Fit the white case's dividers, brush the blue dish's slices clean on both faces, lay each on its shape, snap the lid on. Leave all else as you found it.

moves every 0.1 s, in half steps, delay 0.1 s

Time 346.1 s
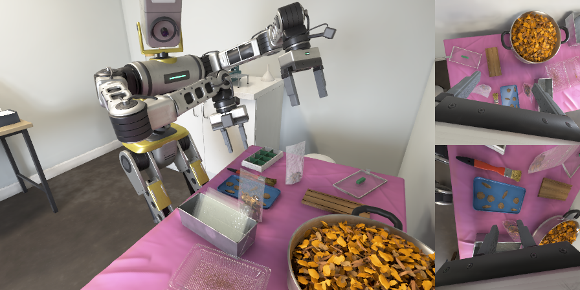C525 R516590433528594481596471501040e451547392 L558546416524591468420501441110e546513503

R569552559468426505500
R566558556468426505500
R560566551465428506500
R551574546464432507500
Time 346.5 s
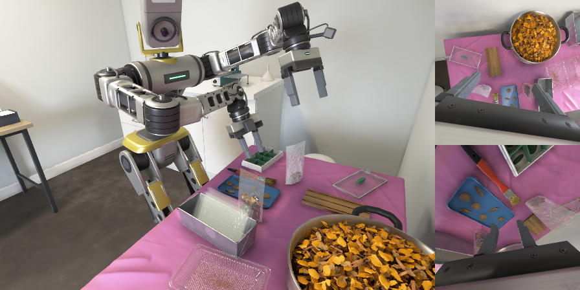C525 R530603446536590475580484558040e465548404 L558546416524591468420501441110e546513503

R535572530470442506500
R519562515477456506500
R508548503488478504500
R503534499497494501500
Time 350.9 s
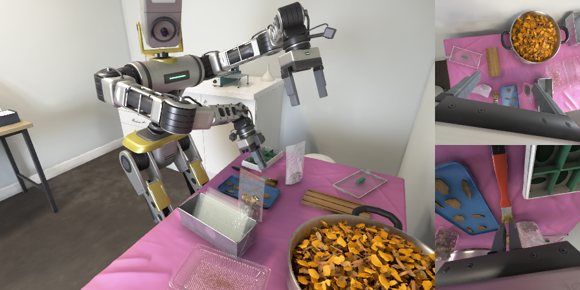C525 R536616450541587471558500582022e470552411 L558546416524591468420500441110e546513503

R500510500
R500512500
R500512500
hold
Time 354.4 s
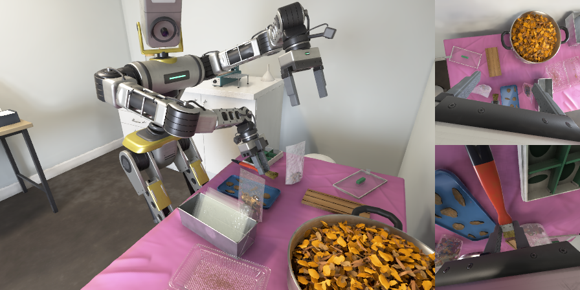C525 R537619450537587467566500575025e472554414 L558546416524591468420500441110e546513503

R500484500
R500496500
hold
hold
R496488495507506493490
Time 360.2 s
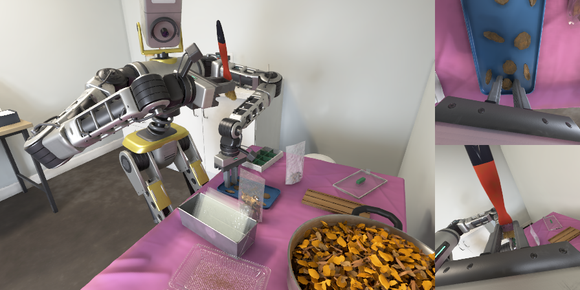C525 R504531410570508571567525430025e401558383 L505628443500600500424500435023e547551497

L502448497495496504500
L503434495493492507500e517464521
L511416490488484514500e523460534
L518404483484476521500e528468549
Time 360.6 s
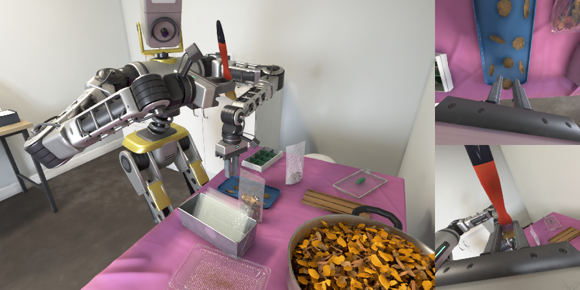C525 R504531410570508571567525431025e401558383 L507613442494600494429492430023e551544502

L526400479482474524500e527470554
R502500501 L529400478484474525500
R506502509e500498500 L530400476485476526500
R514504519 L531400475485476526500
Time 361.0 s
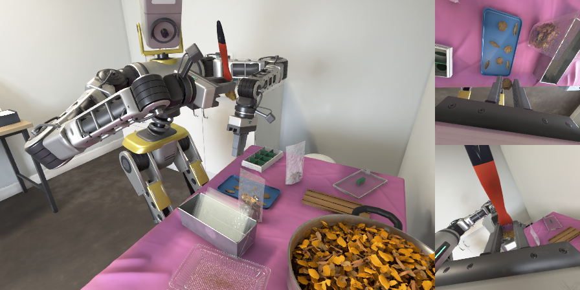C525 R504532411570508571567525430025e401558383 L513591437478595479447470420023e556538514

R526512534 L534402474486476529500
R535518545 L535404475487476530500
R539524550502502501500 L535406475489478528500
R535526549 L531410478490480527500
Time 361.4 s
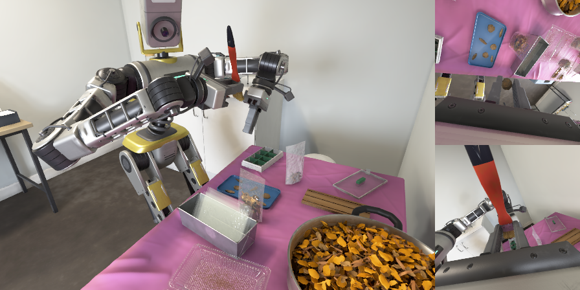C525 R512535420570508571567525430025e407560383 L520569431463586464471453417023e558535520

R525524535 L524432482493484522500
R513518520e509504501 L515458488496490514500
R504508508e503498499 L506480494
Re498498499 L501494498499498502500
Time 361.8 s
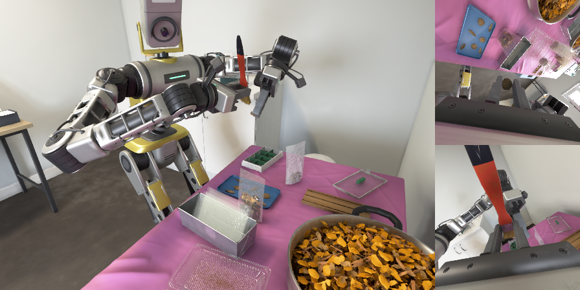C525 R515539426571507570567526430025e409561383 L524558429457580458483447417023e558534521

R500500500
hold
R503502502
R513516516
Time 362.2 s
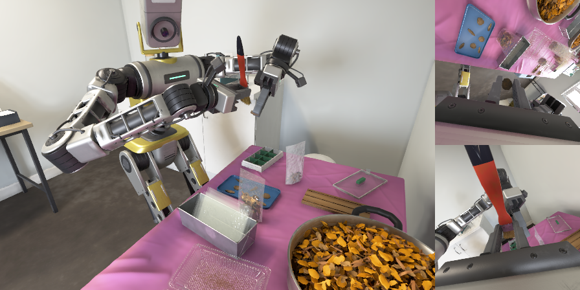C525 R515539426571507570567526430025e409561383 L524558429457579457484447417023e558534521

R525530528
R518528519
R506520499
R498520492
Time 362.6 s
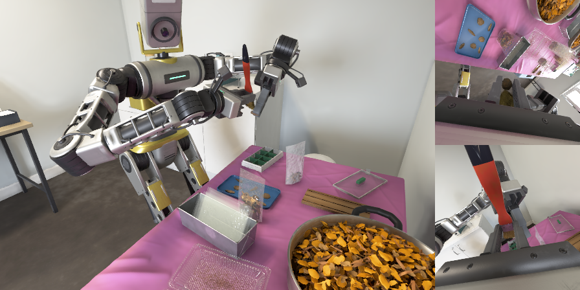C525 R519545429571507570567526430025e412565384 L524558429457580457484447417023e558534521

R498520496
R494508494
R490494489
R498498496
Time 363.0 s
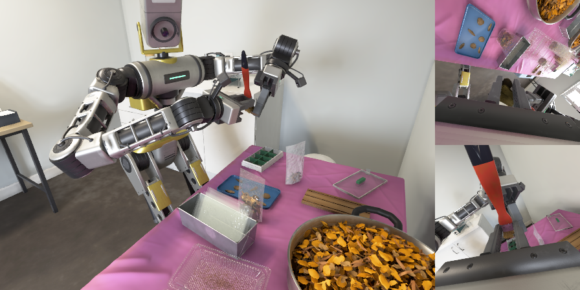C525 R518547427571507570567526430025e410566385 L524558429457579457484447417023e558534521

R506506506
R502502504
R494494494
R499498497
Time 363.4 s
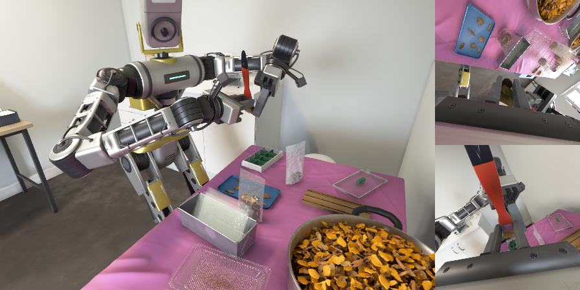C525 R518547427571507570567526430025e410566385 L524558429457580457484447417023e558534521

R506506506e503498499
R501502503e501494498
R494494494
R499498497
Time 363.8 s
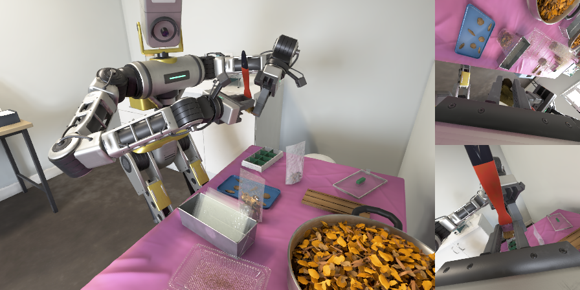C525 R518547428571507570567526430025e410565385 L524558429457580457484447417023e558534521

R506506506
R502502501
R494492494
R497498498
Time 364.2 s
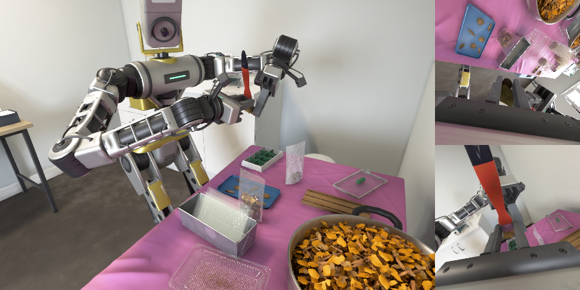C525 R518547427571507570567526430025e410565385 L524558429457580457484447417023e558534521

R504506508
R503502502
R496494492
R498498496
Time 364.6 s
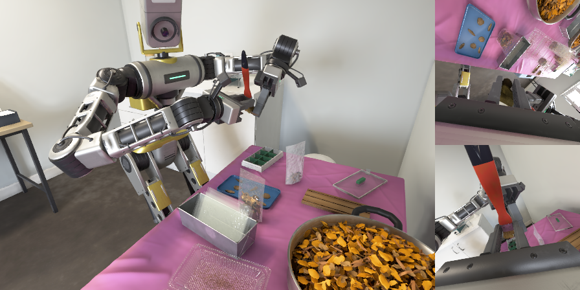C525 R518547427571507570567526430025e410565385 L524558429457579457484447417023e558534521

R504506508
R502502504
R494494494
R498498496
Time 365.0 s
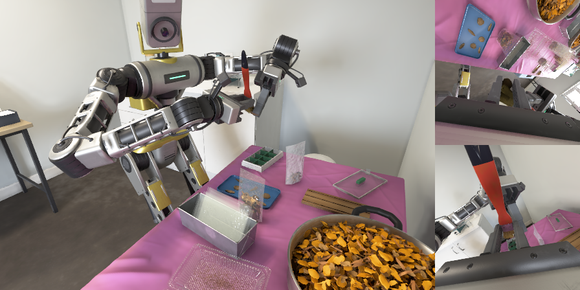C525 R518547428571507570567526430025e410565385 L524558429457579457484447417023e558534521

R506506506
R503502502
R494494494
R497498498
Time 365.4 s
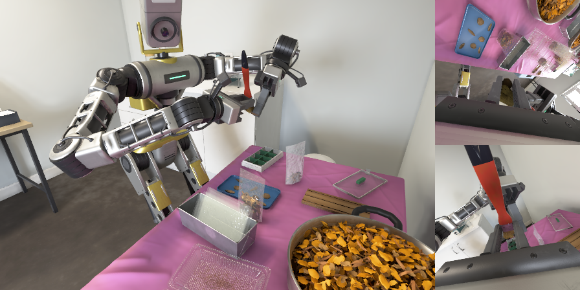C525 R518547427571507570567526430025e411566385 L524558429457580457484447417023e558534521

R504506508
R503502502
R496494492
R497498498
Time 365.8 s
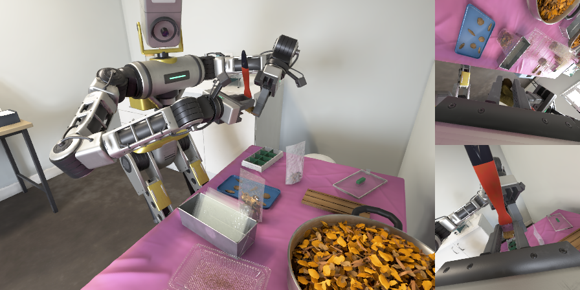C525 R518547427571507570567526430025e411566385 L524558429457579457484447417023e558534521

R504506508
R503502502e501496498
R496494492e495492497
R498498496e498498499
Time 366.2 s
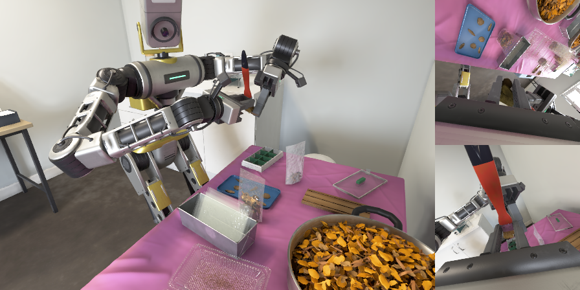C525 R518547427571507570567526430025e410565385 L524558429457580457484447417023e558534521

R504506508e504502501
R501502503e502500501
R496492492e496496499
R499498497e500498500 L500500500
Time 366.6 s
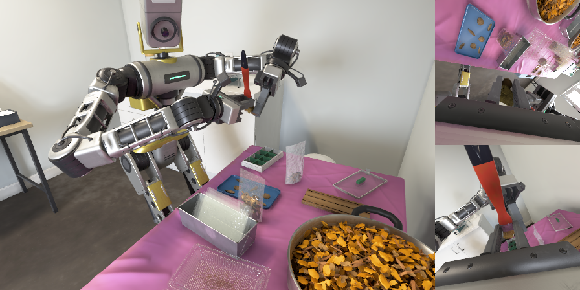C525 R518547427571507570567526430025e410565385 L524558429457579457484447417023e558534521

R504508508e504504501
R501502503e500502500
R496492492e494496498
R499498497
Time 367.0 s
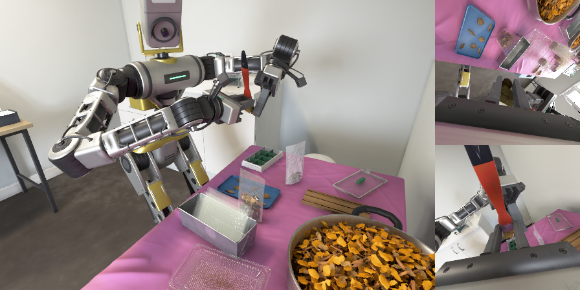C525 R518547427571507570567526430025e410565385 L524558429457579457484447417023e558534521

R504508508
R501502503
R496492492
R499498497
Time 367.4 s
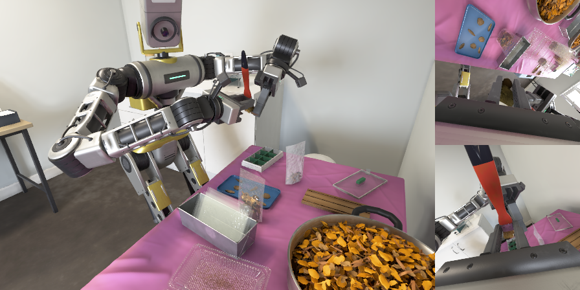C525 R518547427571507570567526430025e410565385 L524558429457580457484447417023e558534521

R506508506
R501502503
R494492494
R498498499
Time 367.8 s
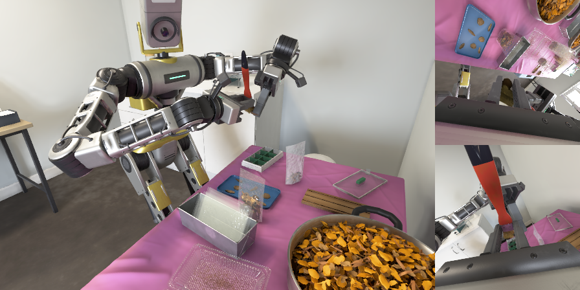C525 R518547428571507570567526430025e410565385 L524558429457580457484447417023e558534521

R506508506
R502502501
R496492492
R498498499
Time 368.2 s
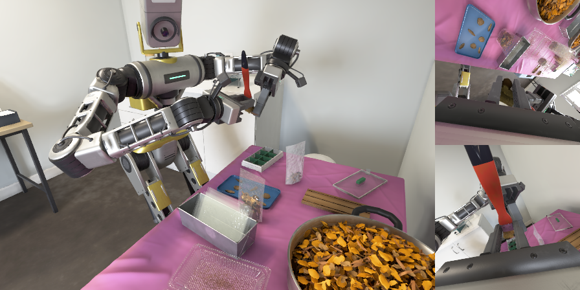C525 R518547427571507570567526430025e411565385 L524558429457580457484447417023e558534521

R504508508
R501502503
R496492492
R499498497
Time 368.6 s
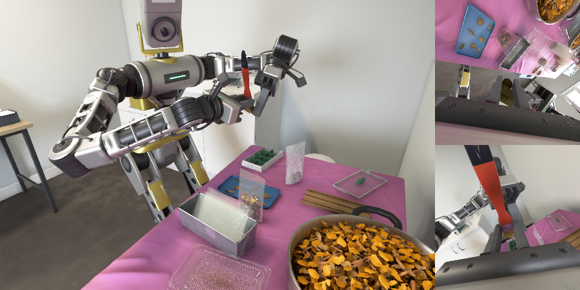C525 R518547427571507570567526430025e411565385 L524558429457580457484447417023e558534521

R504508508
R501502503
R496494492
R499498497
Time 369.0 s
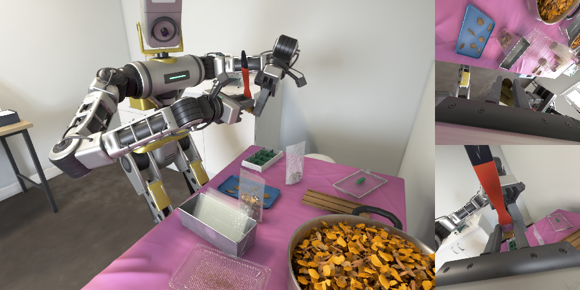C525 R518547427571507570567526430025e411566385 L524558429457580457484447417023e558534521

R504506508
R501502503
R496494492
R499498497
